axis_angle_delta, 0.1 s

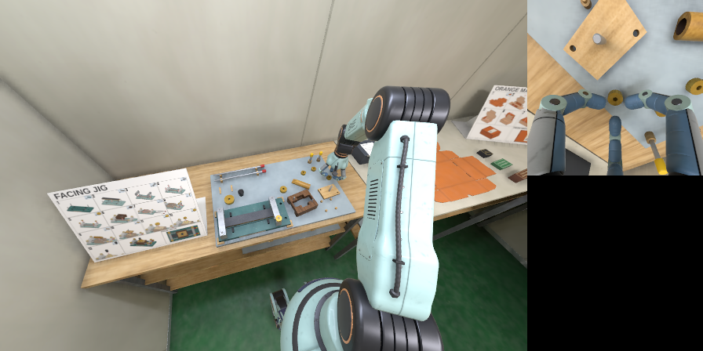R 485 -260 45, 1 -1 -100, 92 39 1, 29, tips 0 -23 132, 20 12 132, -20 11 132. Base. Camera 44 192 734, 59 -15 -79, -24 -97 0

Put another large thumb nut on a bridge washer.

position: 0.0 0.1 -0.2; gripper: 2.9; thumb: 0.0 0.0 0.0; index: 0.0 0.0 0.0; middle: 0.0 0.0 0.0
base: 0.0 0.0 0.0
